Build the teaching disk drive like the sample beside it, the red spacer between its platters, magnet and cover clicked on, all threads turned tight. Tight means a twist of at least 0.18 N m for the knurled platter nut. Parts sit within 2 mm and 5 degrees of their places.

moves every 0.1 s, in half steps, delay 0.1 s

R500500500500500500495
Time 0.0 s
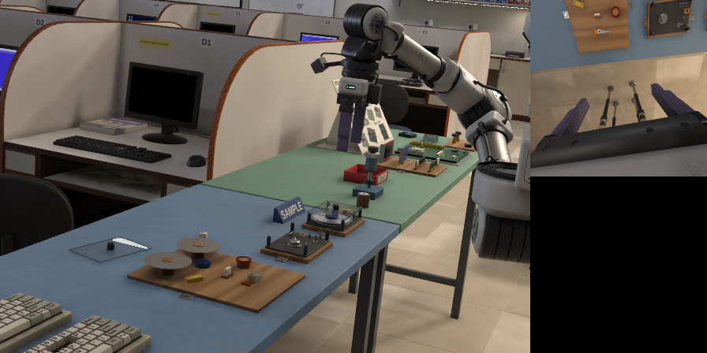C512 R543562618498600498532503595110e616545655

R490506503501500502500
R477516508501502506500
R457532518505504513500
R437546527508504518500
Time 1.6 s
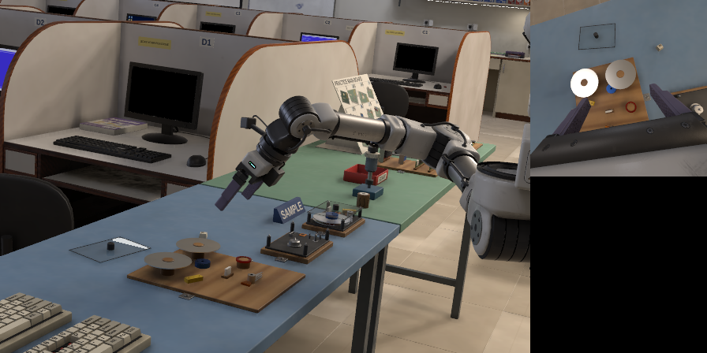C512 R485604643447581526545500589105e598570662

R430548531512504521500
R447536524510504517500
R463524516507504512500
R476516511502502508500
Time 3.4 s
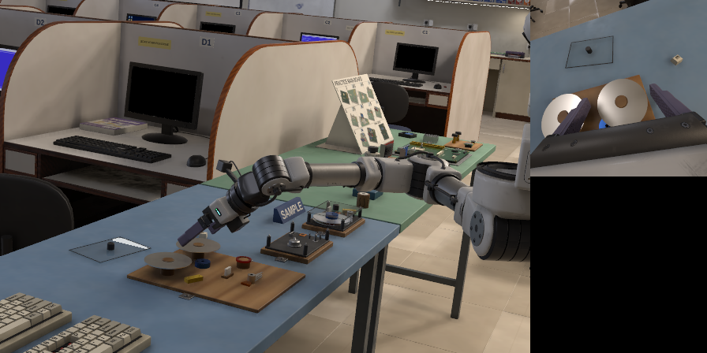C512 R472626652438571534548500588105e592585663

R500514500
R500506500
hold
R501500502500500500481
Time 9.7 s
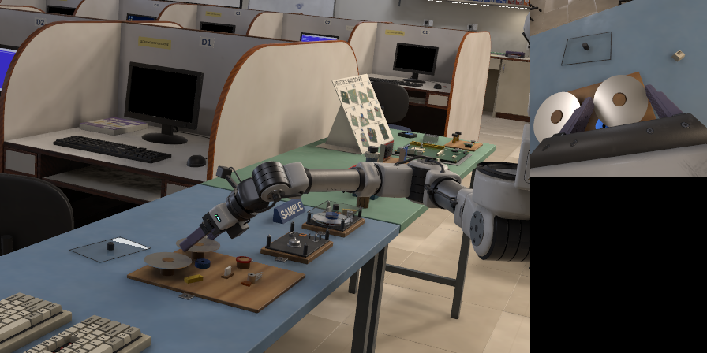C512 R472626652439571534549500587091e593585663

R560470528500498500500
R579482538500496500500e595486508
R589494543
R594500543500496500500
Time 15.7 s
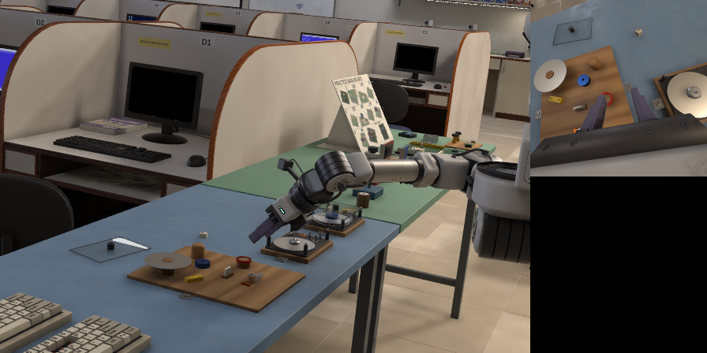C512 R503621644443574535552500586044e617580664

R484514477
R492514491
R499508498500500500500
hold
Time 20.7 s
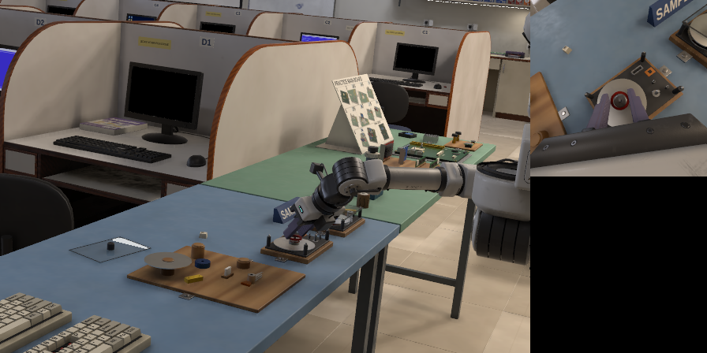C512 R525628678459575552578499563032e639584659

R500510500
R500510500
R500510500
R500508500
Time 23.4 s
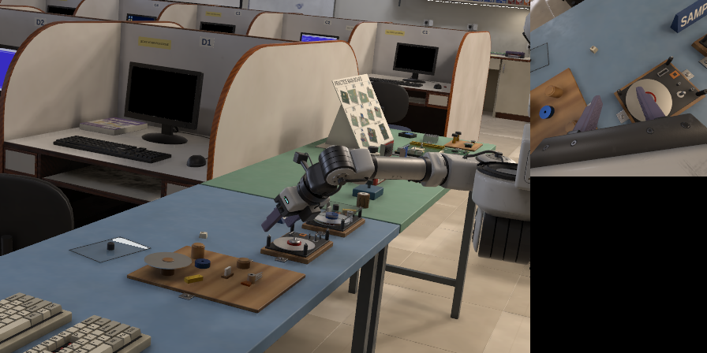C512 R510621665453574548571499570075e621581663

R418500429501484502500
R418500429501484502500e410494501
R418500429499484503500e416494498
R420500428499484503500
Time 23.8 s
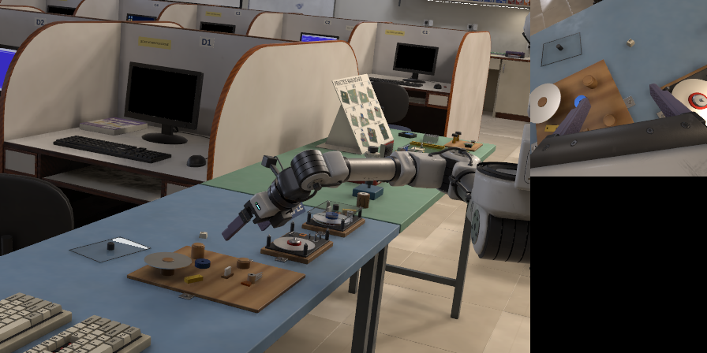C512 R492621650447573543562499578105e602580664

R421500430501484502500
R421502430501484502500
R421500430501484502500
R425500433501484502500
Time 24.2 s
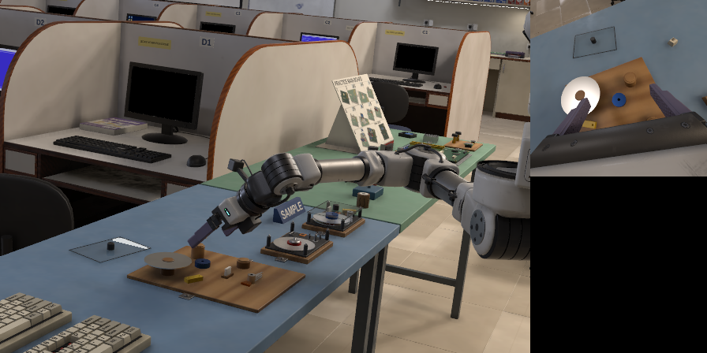C512 R475621635442573536553500585105e583580660

R439498445499488503500
R454498460499490503500
R470498476
R482500485501496502500
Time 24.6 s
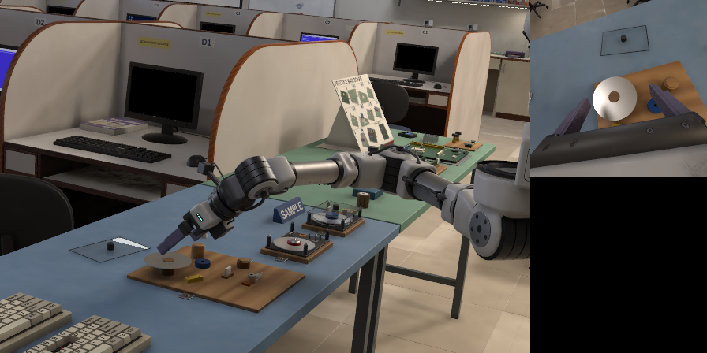C512 R462621624438572531545500589105e572581656

hold
hold
hold
R500500500
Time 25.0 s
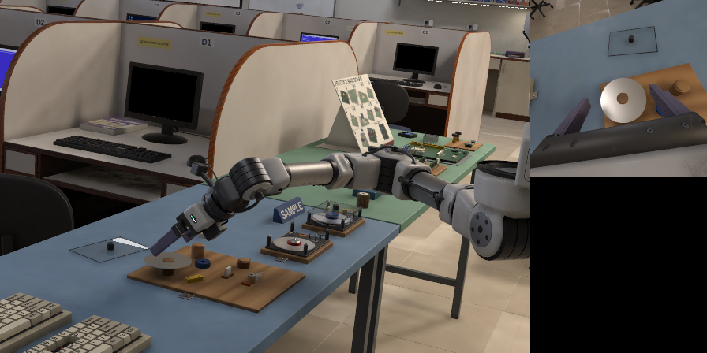C512 R461621623437571531544500590105e571581656

R500502500
R496512505
R492522509501500497500
R491526508
R494526506
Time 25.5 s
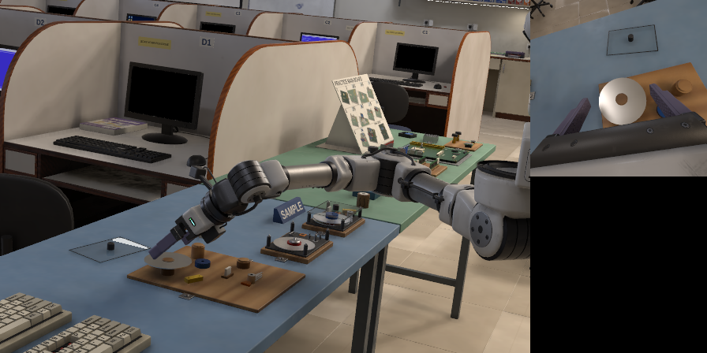C512 R459624624438572531544500590105e571583656

R498522504
R498514501
R500506500
R500502500
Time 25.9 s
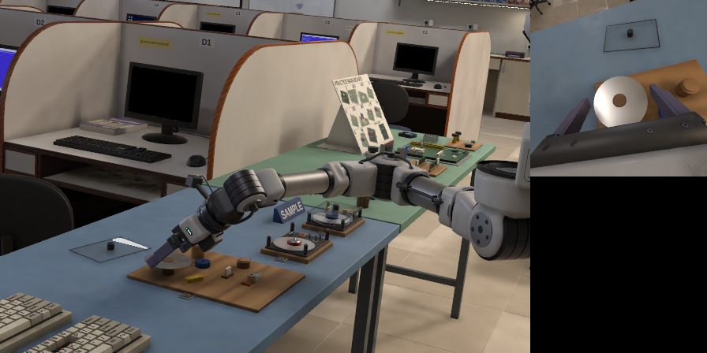C512 R459628625438572531544499590105e571585656

R500500500500500500481
hold
R500500500
hold
hold
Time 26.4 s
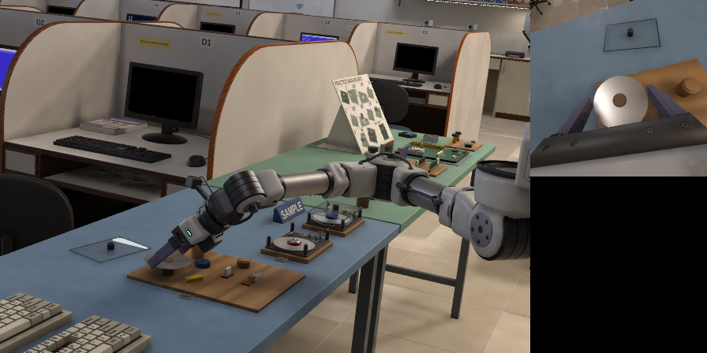C512 R459628625438572531544499590094e571585656

hold
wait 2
R500482500
R506464506
R530462524e537476516
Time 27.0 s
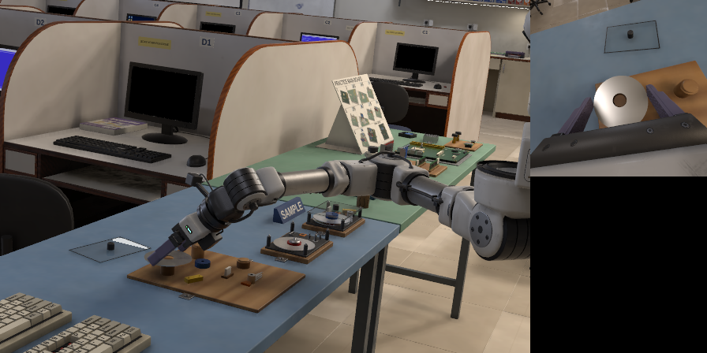C512 R459624625438572531544499590094e571583656

R555472544e569480527
R573486559
R581494564500502500500
R583500568
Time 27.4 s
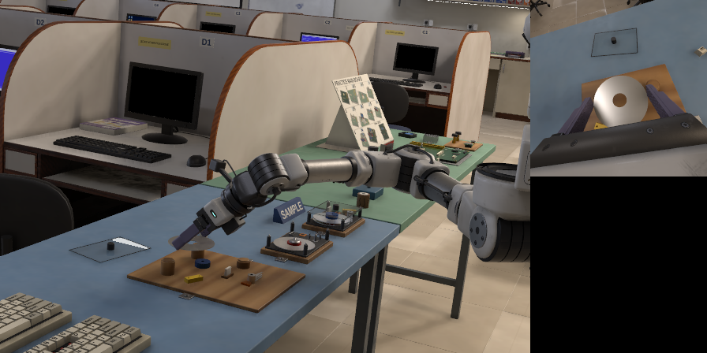C512 R474620637438572531545500590094e589581662

R583502568
R583502568
R583502568e609496502
R583500568e610494495
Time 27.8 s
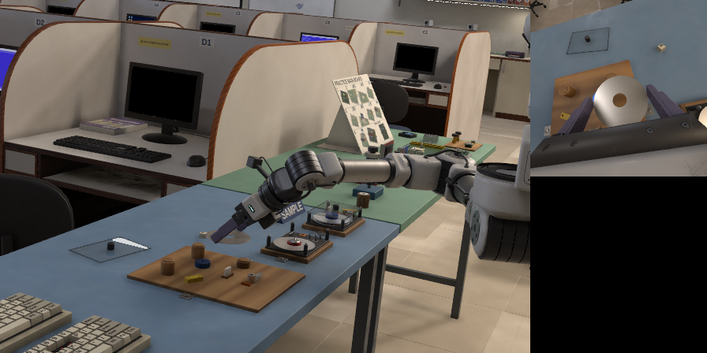C512 R492621651438572531545500589094e613581664

R584500567e603502487
R582500566
R582500566
R582502566499502498500
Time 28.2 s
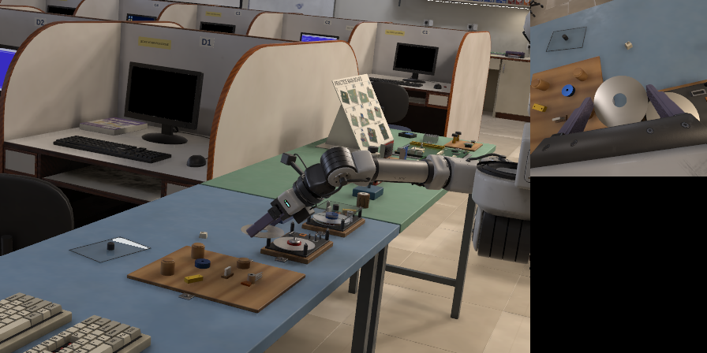C512 R510620665438572531545500589094e636583660

R577502562
R561508550
R541514536
R523518519
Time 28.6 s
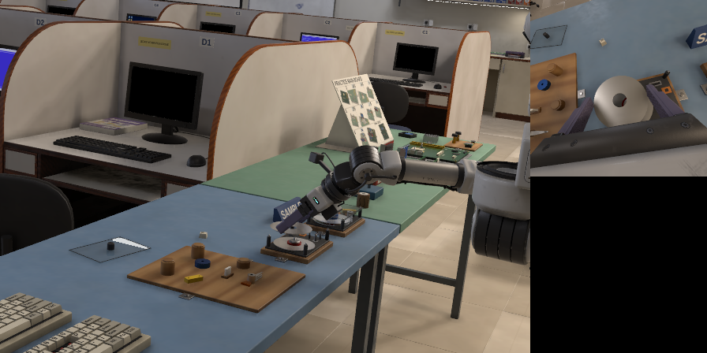C512 R524622676438572532546500589094e650584655

R508516507
hold
R500502500
hold
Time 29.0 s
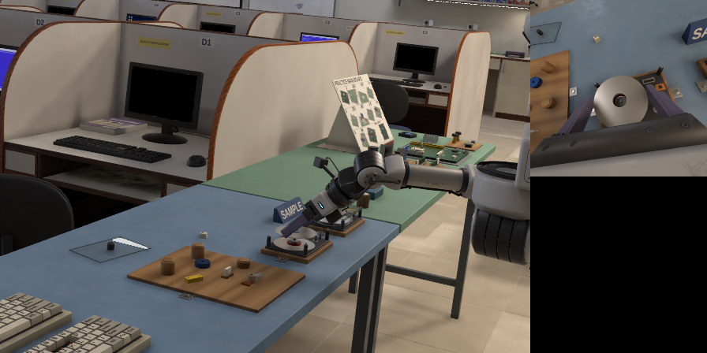C512 R525624677438572532546500589094e651586654

hold
R500502500
R500506500
R500510500
R498510501501500502500
R498510501
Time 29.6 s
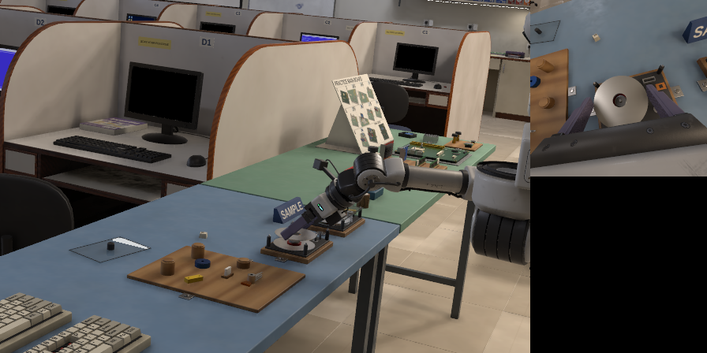C512 R525626677438572532546500589094e651587654

R500510500
R500510500
R500508500
R500508500
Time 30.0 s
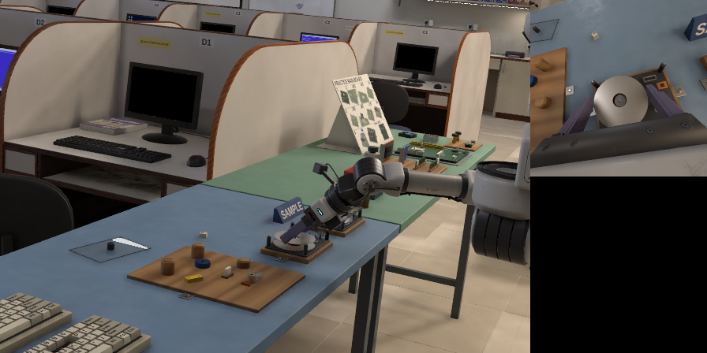C512 R525628677438572532546500589094e651588654

R500510500
R500510500
R500508500
R500506500
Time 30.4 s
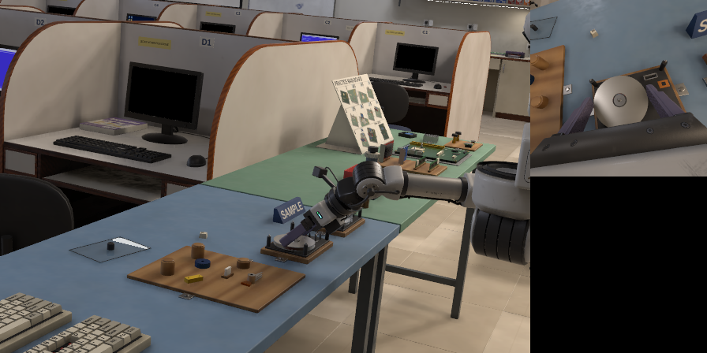C512 R525630677438571532546500589094e651590654

R500504500
hold
hold
Re498492501
R500502500499500498510
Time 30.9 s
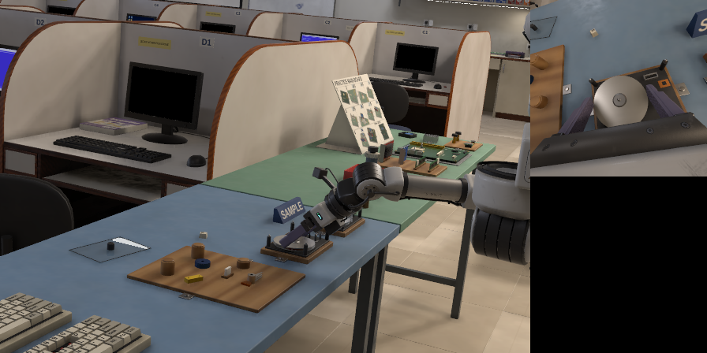C512 R525630677438571532546500589094e651589654

R500502500499500498507
hold
hold
hold
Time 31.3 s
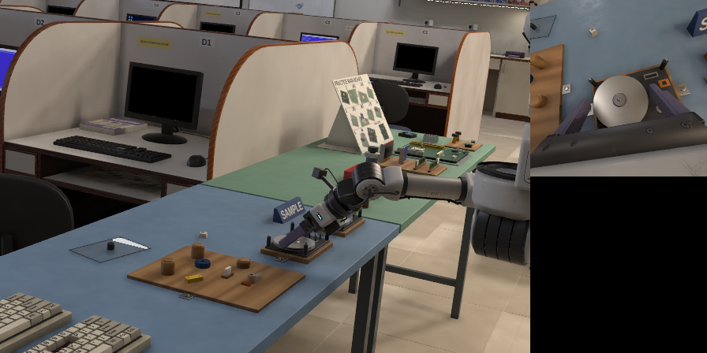C512 R525630677438572532546500589101e651589654

hold
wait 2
R500480500
R498462497500500500460
R480454481496498493460
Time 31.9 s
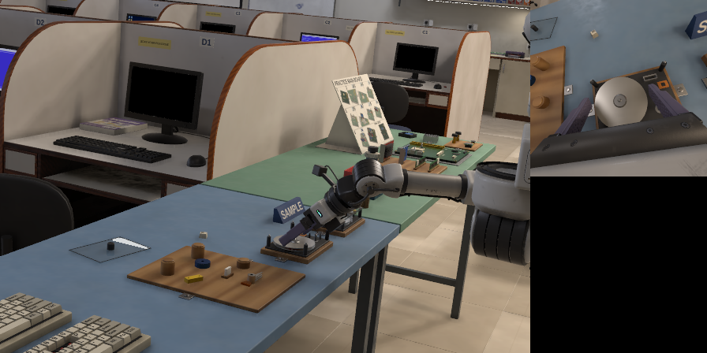C512 R525626677438572532546500589101e651586654

R457458465493496483460
R440476451489492476500
R430496443486492471460
R427504441486492467462
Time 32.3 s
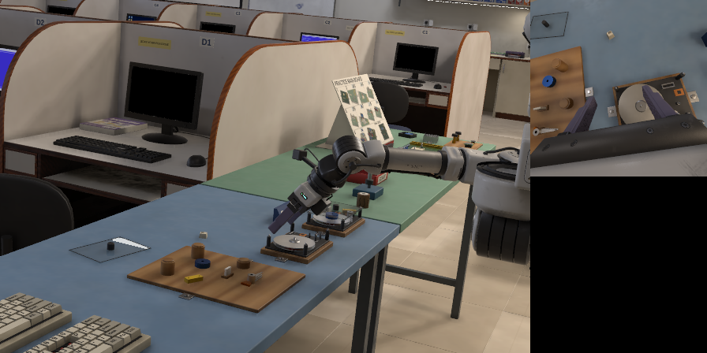C512 R513621668450583523542500591067e632575661

R427504438487490466500
R430504439487490466500
R429504441487492466500
R429502441487492466500
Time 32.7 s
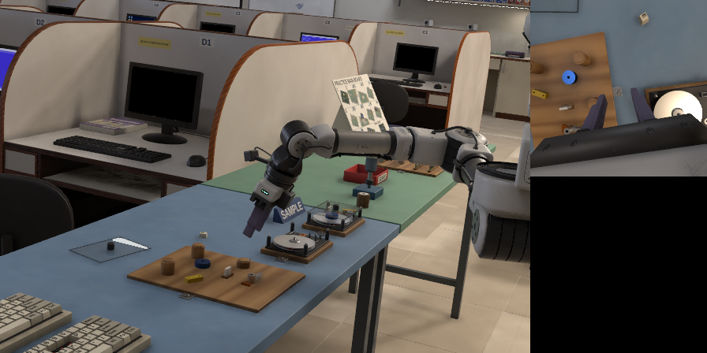C512 R497622655472595511535500594043e602567662

R431502440488490468500
R432504442488490468500
R435508447491492468500
R449518460495494480500
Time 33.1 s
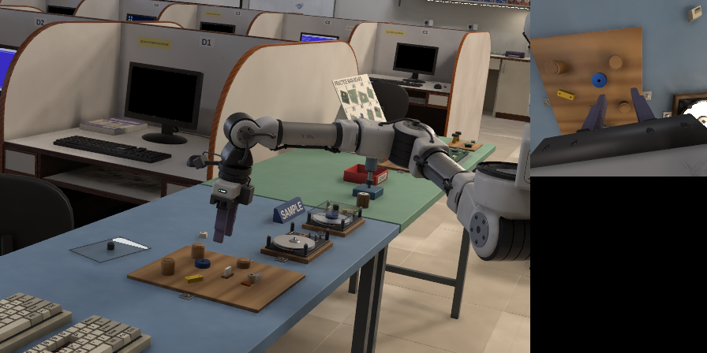C512 R482623643496600501529500596043e574566655

R469528474497498490500
R487526489
R494520497500500500500
hold
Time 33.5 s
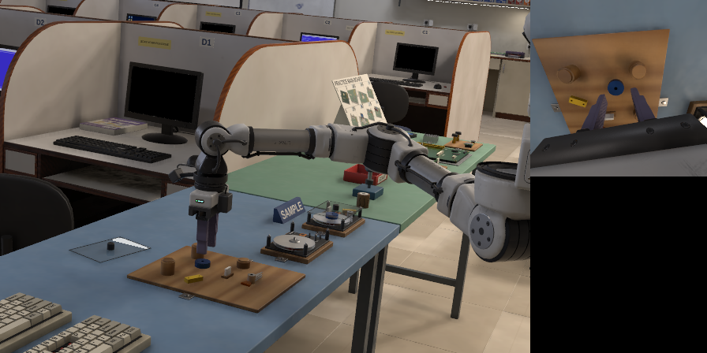C512 R478628639501600500528500596043e566569652

R500504500
hold
hold
hold
R497510499
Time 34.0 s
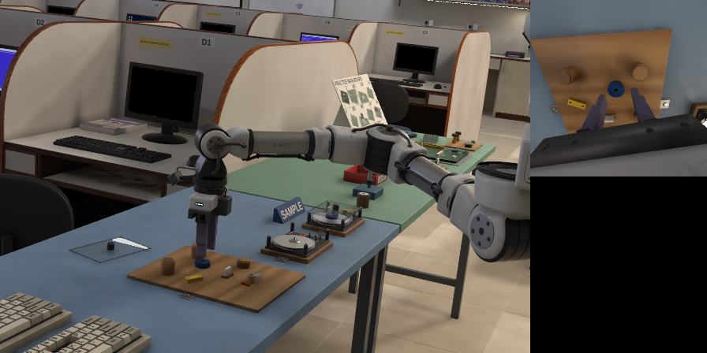C512 R478628639501600500528500596043e567569652

R495522496
R495526496
R496524498
R497518499
